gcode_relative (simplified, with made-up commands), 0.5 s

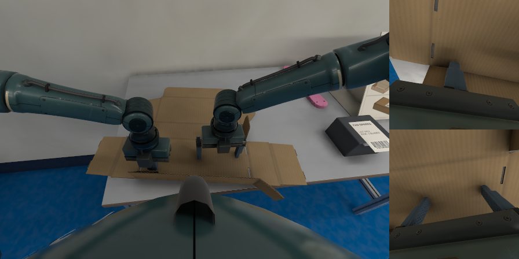R 408 -76 15, 1 0 -100, 5 -100 0, 109. L 349 119 22, -11 0 -99, -5 -100 1, 0. Base. Head 0 50. Camera 104 0 499, 64 0 -76, 0 -100 0

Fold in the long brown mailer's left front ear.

T1 G91 G1 X3.0 Y-0.8 Z13.5 A0.3 B0.1 C-1.4 S109.8
T2 G91 G1 X10.5 Y-6.9 Z1.9 A0.0 B-1.8 C0.0 S40.0
